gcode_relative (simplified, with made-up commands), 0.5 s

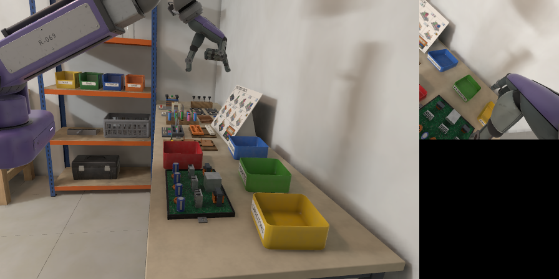R 611 -99 388, 0 0 -100, 100 0 0, 65, tips 15 -10 122, 16 103 119, 6 37 87, -8 32 78, -19 32 71. Base. Camera 390 -864 417, 28 92 -28, 96 -28 6

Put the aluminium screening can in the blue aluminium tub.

G91 G1 X0.1 Y0.4 Z0.0 A-0.1 B0.1 C0.0 S65.1
M100 (base) 15.7 89.5 0.1
